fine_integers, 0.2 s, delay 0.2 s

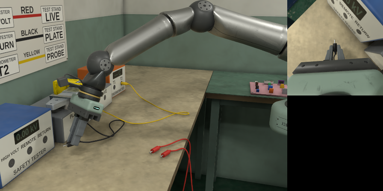R 735 -262 63, 44 9 -89, 11 -99 -5, 12. Base. Camera 976 500 439, -50 -81 -30, -85 52 0
73463,-26227,6330,-29857,-1435,-7000,1228,0,0,0

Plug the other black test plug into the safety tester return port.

74062,-27226,6702,-29608,6671,-7271,24,-3,-1,-1
